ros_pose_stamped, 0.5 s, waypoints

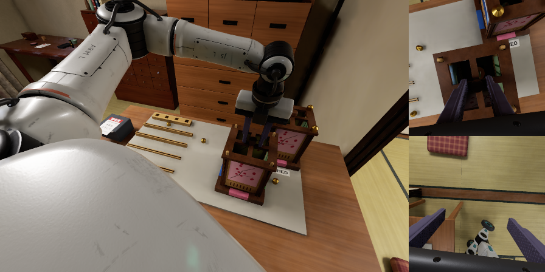R 400 -570 501, 0 0 -100, -91 -41 0, 128. L 495 223 238, 14 7 -99, 42 -91 0, 38. Base. Head 46 45. Camera 126 59 623, 49 52 -70, 73 -69 0
right_pose: {position: {x: 0.4002, y: -0.5704, z: 0.5009}, orientation: {x: 0.839, y: -0.544, z: 0.001, w: 0.000}}
right_gripper: {position: 0.1280}
left_pose: {position: {x: 0.4946, y: 0.2231, z: 0.2377}, orientation: {x: -0.974, y: -0.213, z: -0.074, w: 0.017}}
left_gripper: {position: 0.0385}
base: {forward: 0.0000, left: 0.0000, turn_left: 0.000}
head: {pan: 0.811, tilt: 0.780}

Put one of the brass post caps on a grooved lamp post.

right_pose: {position: {x: 0.4005, y: -0.5703, z: 0.5011}, orientation: {x: 0.840, y: -0.543, z: 0.002, w: 0.002}}
left_pose: {position: {x: 0.4928, y: 0.2490, z: 0.2919}, orientation: {x: -0.974, y: -0.212, z: -0.079, w: 0.019}}
left_gripper: {position: 0.0355}
head: {pan: 0.808, tilt: 0.780}
